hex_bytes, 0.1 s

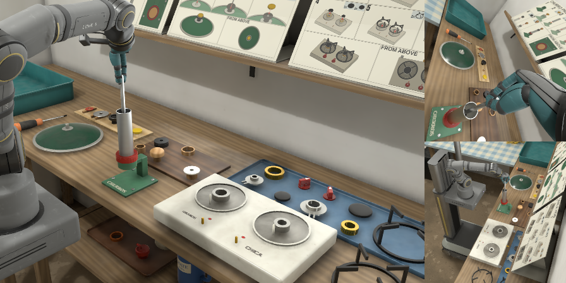R -228 367 1120, -1 100 1, -10 -1 99, 0, tips 13 33 104, 18 40 104, 3 48 105. Base. Camera 1499, 1 43 90, 100 -2 0

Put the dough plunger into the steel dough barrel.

7FE7FE88C800800800FFF800800800800800800800800800800800800
